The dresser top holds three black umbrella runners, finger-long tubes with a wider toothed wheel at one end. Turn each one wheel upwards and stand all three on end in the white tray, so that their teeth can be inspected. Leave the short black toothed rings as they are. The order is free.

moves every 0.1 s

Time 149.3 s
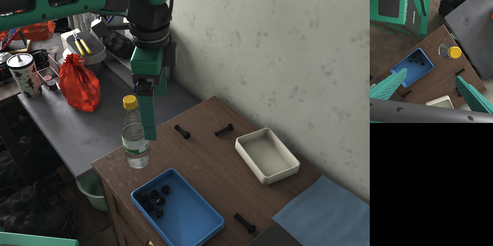C544 R487625386500600500510500600128e424527307

R499499500500500500460
R501504505501501501460
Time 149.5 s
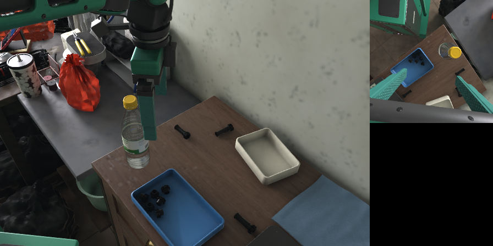C544 R486625386500600500510500600128e424527307

R504513512502504503460
R508521520503508507500
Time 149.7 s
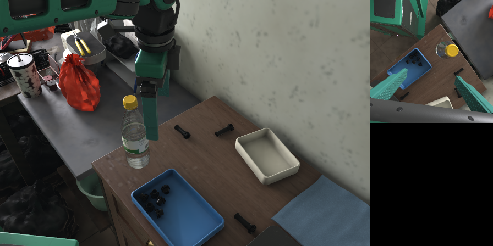C544 R488629389497600502514499599110e427528308

R512526526505512511460
R514528528507514512465
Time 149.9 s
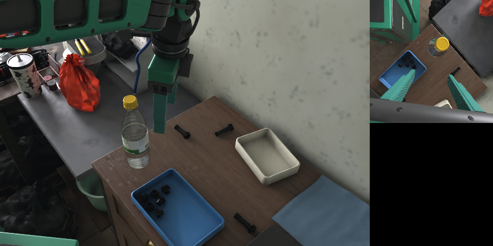C544 R490633394491599505521497598086e435531312

R512526526508514512500
R511523524508514513500
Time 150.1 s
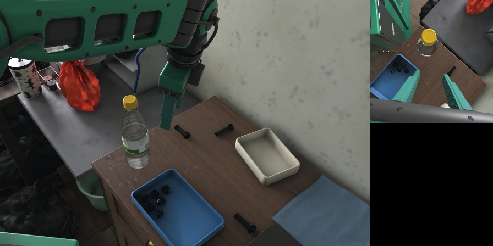C544 R494640400481597513533494594060e444534314

R512522523508514513500
R511522523508514513500
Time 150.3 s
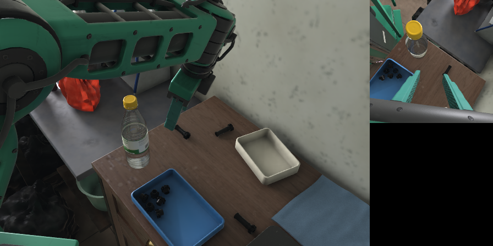C544 R496645405474594520543493590060e454538315

R509522522508514513500
R509522521508515513500
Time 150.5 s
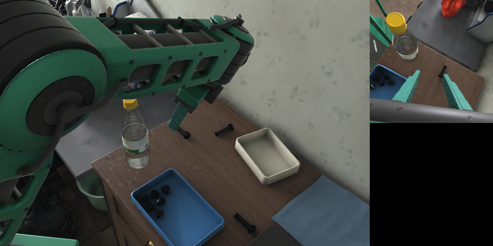C544 R499650410468590528553493584060e463543314

R508520520507514513500
R508521520507514513500
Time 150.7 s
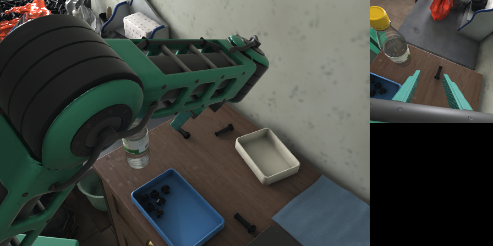C544 R501654414463586536562495578060e471548313

R507522520508514513500
R504520518507513511500
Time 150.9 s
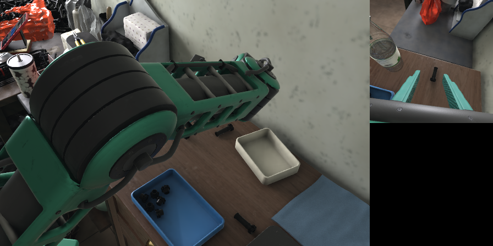C544 R502658417460581542568496573060e479553312

R503518514506511510500
R499513511504508507500
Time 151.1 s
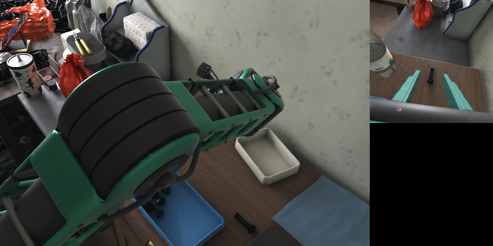C544 R503662420458576549574498567060e485558310

R499511507503506504500
R497505505502503502500
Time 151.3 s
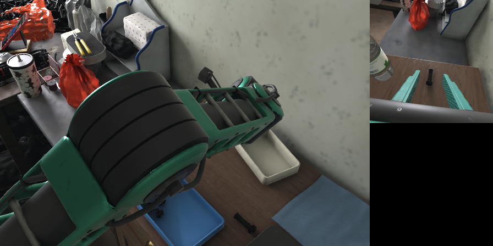C544 R503665422457574553577500563060e487560310

hold
R499499500
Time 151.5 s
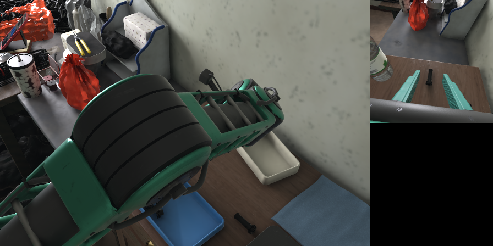C544 R503665422457573553578500563060e488561310

hold
hold
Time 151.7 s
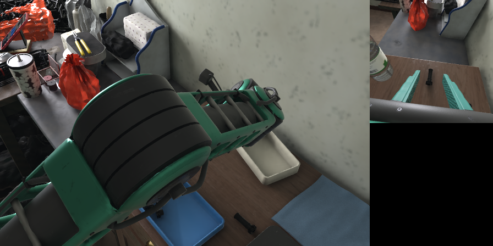C544 R503665422457573553578500563060e487561310

hold
hold
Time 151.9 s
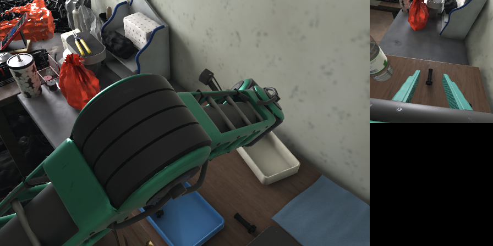C544 R503665422457573553578500563060e487561310

R498499500
hold
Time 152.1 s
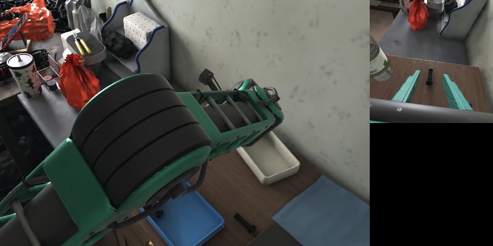C544 R503665422457573553578500563060e487560310

hold
R498500500500501500478
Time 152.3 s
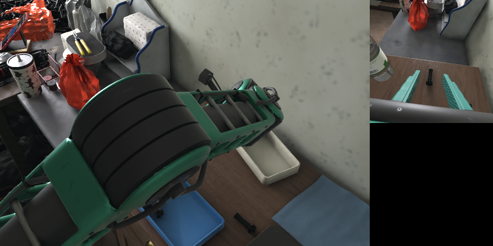C544 R502665422457573553578500563060e487560310

R496505503
R493513506
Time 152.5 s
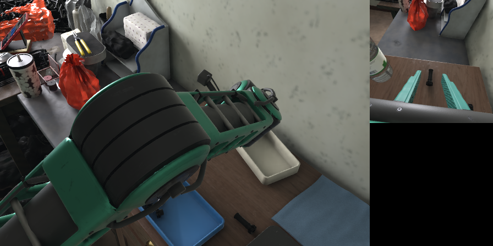C544 R502667423458573554579500562040e487560310

R490523510
R489527511
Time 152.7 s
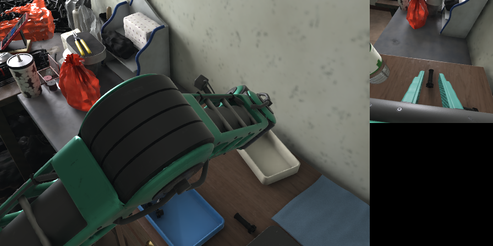C544 R500673425457573554578500562038e488562312

R491522509
R494515506
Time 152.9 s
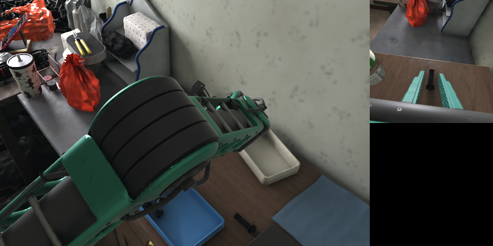C544 R499676427457573554578500562038e490565315

R496508504
R498504501
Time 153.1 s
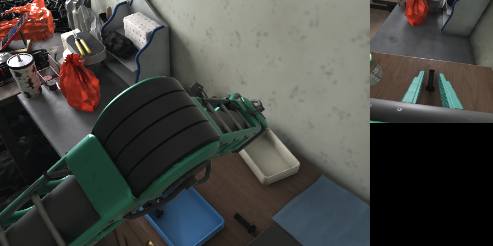C544 R498679428457573554578500562038e490566316

R499500500
hold
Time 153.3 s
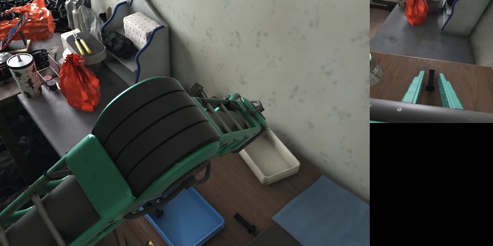C544 R498679428457573554578500562038e490566316

R499500500500500500462
hold
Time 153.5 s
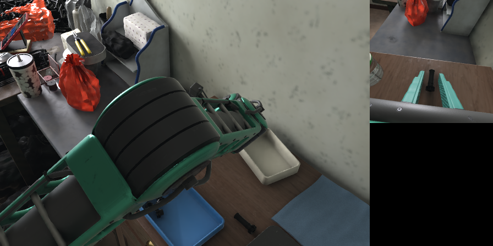C544 R498679428457573554578500562038e490566316

hold
hold
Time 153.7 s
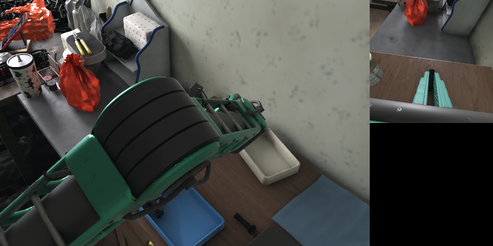C544 R498679428458573554579500562013e490566316

hold
hold
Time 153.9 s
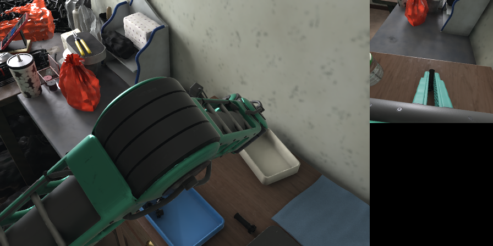C544 R498679428457573554578500562013e490566316

R501490499
R506480496499499498500
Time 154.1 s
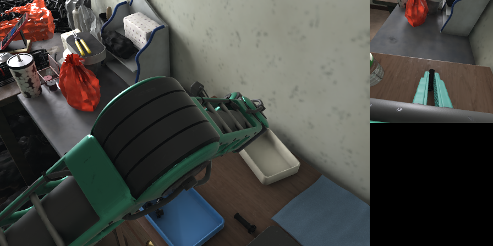C544 R499676427458573554578500562013e490566316

R514471492495497493500
R522471489491496488500
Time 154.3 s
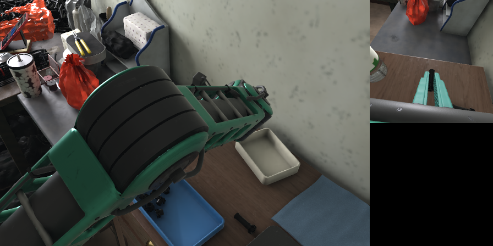C544 R502670425461578549577498564013e487562315

R526475486489495485500
R527480486489494484500
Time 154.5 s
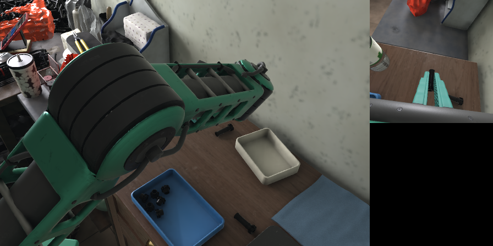C544 R509666422468585541574495567013e481557317

R527486487489494484500
R527489487489495484500
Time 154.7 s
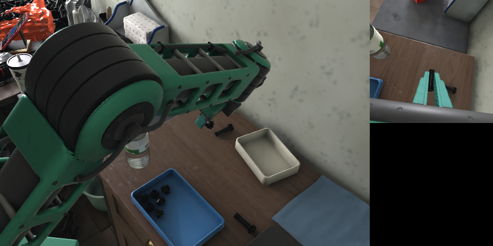C544 R513663420474590535571493570013e475553320

R527490487489495484500
R527492487488494484500
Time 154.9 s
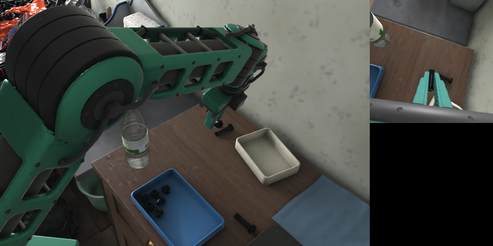C544 R521661416486596525566490574013e470551324

R527494486488494484500
R527495487488495484500
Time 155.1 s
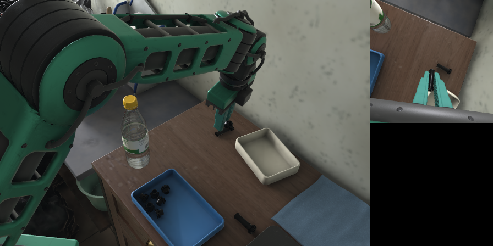C544 R525660414493598519563490577013e465550329

R527496487489495483500
R527497488489494483500e481508532
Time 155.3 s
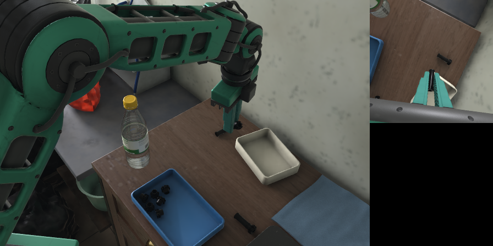C544 R531659411503599511559489580013e460549334

R527498487489494484500
R527499488488494483500
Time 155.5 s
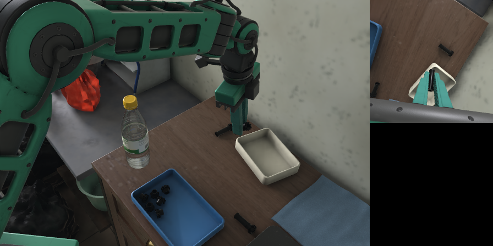C544 R539659407517599502553490584013e455550340

R528501487488495483500
R527501488488495483500
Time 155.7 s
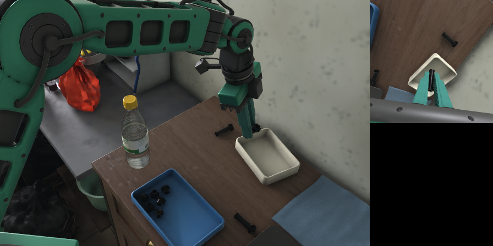C544 R543659405525597496549490586013e450551346

R527503487488495483500
R526503487489494483500
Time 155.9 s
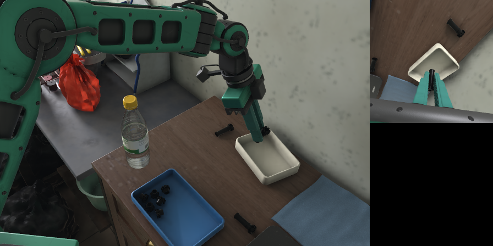C544 R550659402539591488544493590013e446553351

R526506487489494484500
R525507488489494484500
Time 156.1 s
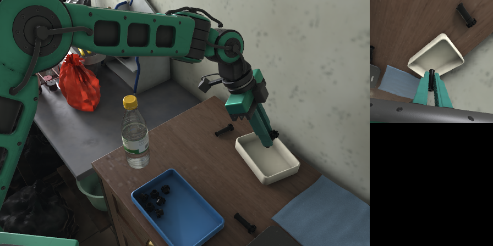C544 R556661399549585483539495592013e443556356

R521510490490495486500
R516510492492496488500
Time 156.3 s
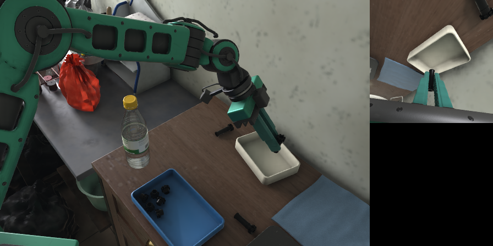C544 R559662397556580480537498593013e441559361

R511510495494498492500
R506508497497499495500
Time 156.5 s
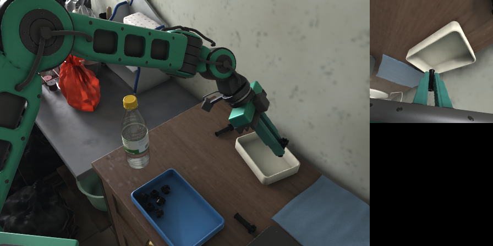C544 R563665396562575477535500594013e441562364

R502504499
hold
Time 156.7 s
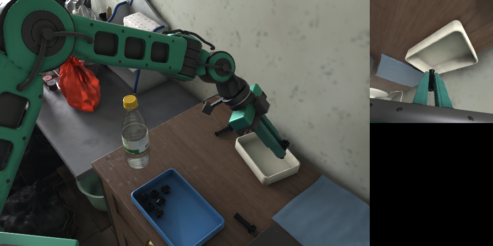C544 R563666396563574477534500594013e441563365

hold
hold
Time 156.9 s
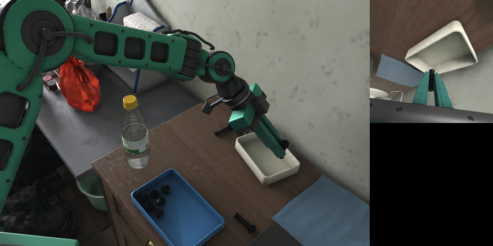C544 R563666396563574477534500594013e440563365

R498505500
R497511499
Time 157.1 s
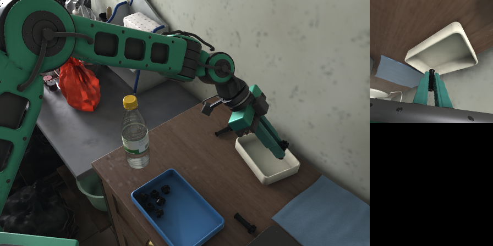C544 R563667396563575477534500594013e441563365

R497517499
R497517500
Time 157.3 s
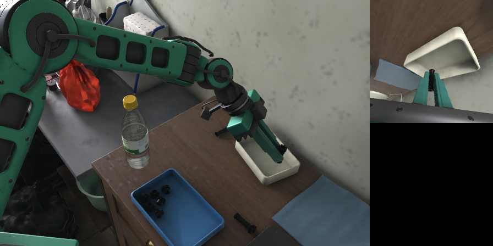C544 R562671396563574477535500594013e441565366

R498515500
R498510500e509513507
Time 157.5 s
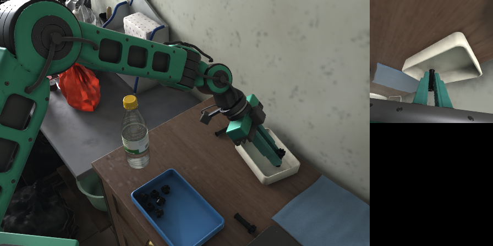C544 R562674395563574477535500594013e442566367

R498505500500499500500
R498502501
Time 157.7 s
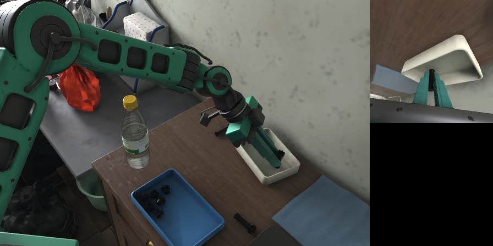C544 R562675395563574477534500594013e441567368

R499501500
hold
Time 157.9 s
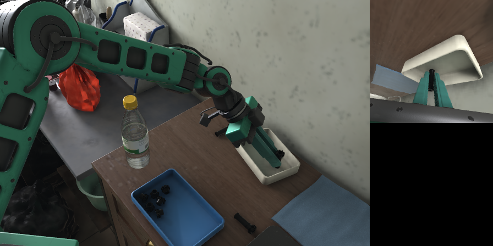C544 R562675395563574477534500594013e441567368

hold
R499499500
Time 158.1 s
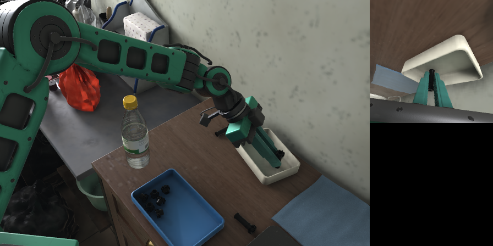C544 R562675395563574477534500594013e441567368

hold
hold
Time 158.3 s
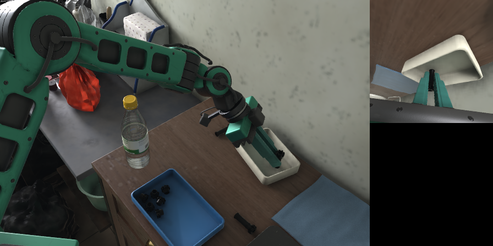C544 R562675395563574478534500594013e441567368

hold
R499499500500500500512
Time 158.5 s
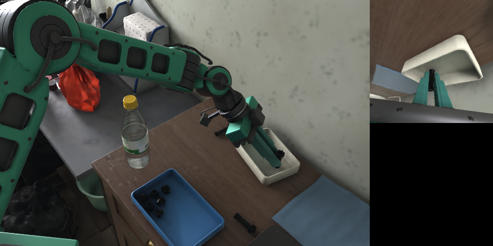C544 R562675395563574478534500594013e441567368

hold
hold
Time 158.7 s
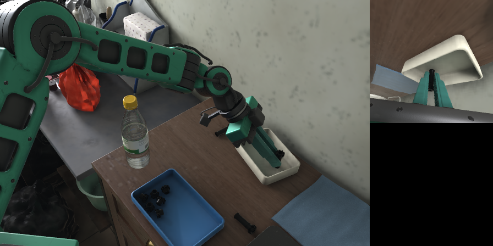C544 R562675395563575478534500594024e441567368

hold
R498497500
